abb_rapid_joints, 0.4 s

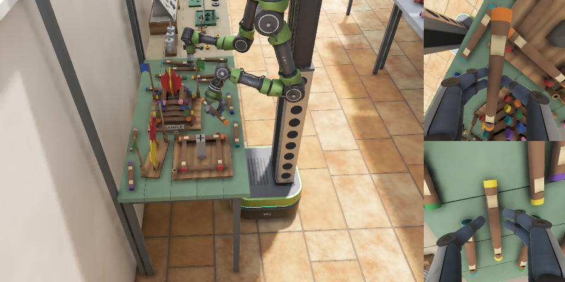R joints 21 4 90 -33 -83 -105, 457 -419 873, 2 9 -100, 9 99 10, 30, tips 0 -25 146, 12 23 146, -12 23 147. L joints -11 -27 135 -22 -83 -139, 315 205 979, -9 -6 -99, 84 53 -11, 18, tips 0 18 144, 12 -17 146, -12 -17 146. Torso joints 748. Base. Camera 325 1640 2203, 1 -71 -71, -100 3 -4
T_ROB_R: MoveAbsJ [21.4,3.8,89.9,-33.0,-83.5,-105.5], vmax, fine, tool0;
T_ROB_R: g_MoveTo 30.2;
T_ROB_R: Set_thumb [0.0,-24.6,145.8];
T_ROB_R: Set_index [11.5,22.7,146.3];
T_ROB_R: Set_middle [-11.5,22.7,146.7];
T_ROB_L: MoveAbsJ [-11.2,-27.3,135.3,-22.4,-82.8,-138.5], vmax, fine, tool0;
T_ROB_L: g_MoveTo 18.0;
T_ROB_L: Set_thumb [0.0,18.0,144.0];
T_ROB_L: Set_index [11.5,-17.1,145.9];
T_ROB_L: Set_middle [-11.5,-17.2,146.1];
Set_torso [747.7];
Set_base [0.0,0.0,0.0];

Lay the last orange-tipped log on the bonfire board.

T_ROB_R: Set_thumb [0.0,-24.5,145.9];
T_ROB_R: Set_index [11.5,22.8,146.2];
T_ROB_R: Set_middle [-11.5,22.8,146.6];
T_ROB_L: MoveAbsJ [6.7,-19.7,134.0,-23.5,-89.3,-139.8], vmax, fine, tool0;
T_ROB_L: g_MoveTo 3.3;
T_ROB_L: Set_thumb [0.0,-2.3,135.1];
T_ROB_L: Set_index [11.5,-0.1,139.0];
T_ROB_L: Set_middle [-11.5,0.8,139.1];
